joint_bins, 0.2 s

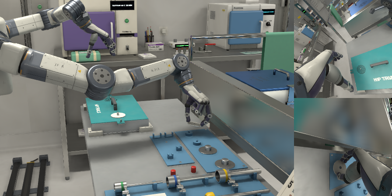R joints 66 21 -37 40 12 -86 50, 727 -397 52, -21 -3 -98, 63 -77 -11, 40, tips 15 20 124, 23 74 125, 6 76 125, -10 41 57, -22 41 51. L joints 98 27 -80 112 65 -96 82, 520 31 258, 0 0 -100, -100 0 0, 96, tips 15 12 123, 21 -106 124, 4 -106 125, -13 -107 122, -28 -104 102. Torso joints 696. Base. Camera -30 -1433 526, 45 85 -29, 88 -47 -1

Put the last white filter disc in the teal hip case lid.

123 133 131 165 130 103 128 66 128 128 128 128 128 128 128 128 128 127 129 128 128 128 128 128 128 128 128 128 128 128 255 128 128 128 128 128 128 128 128 128 128 128 128 128 128 128 128 128 128 128
